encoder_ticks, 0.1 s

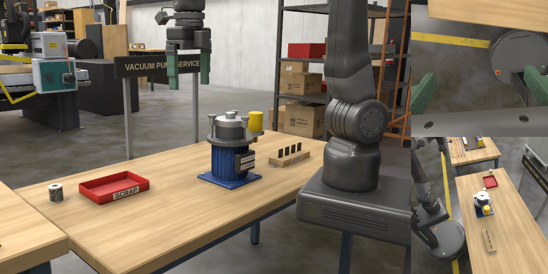R joints -52 18 79 0 83 55, 380 306 421, 0 0 -100, -5 -100 0, 110. Torso joints 474. Base. Camera -97 1036 514, 50 -83 -25, -86 -51 0
1455,2254,2945,2047,2995,2675,110,474,0,0,2048

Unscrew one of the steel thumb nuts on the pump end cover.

1504,2221,2985,2047,2988,2755,70,474,0,0,2048
